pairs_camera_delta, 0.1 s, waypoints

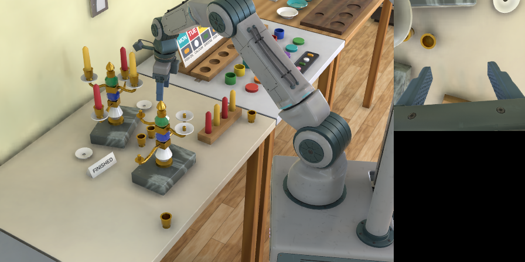R -109 -131 1853, -8 79 61, 18 -59 79, 74. Base. Camera 1153, -1 -80 -60

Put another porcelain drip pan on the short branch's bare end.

position x=-21 y=-1 z=+41 rotation rx=+0.4 ry=-9.6 rz=-3.2 | base forward=+0 left=+0 turn_left=+0.0
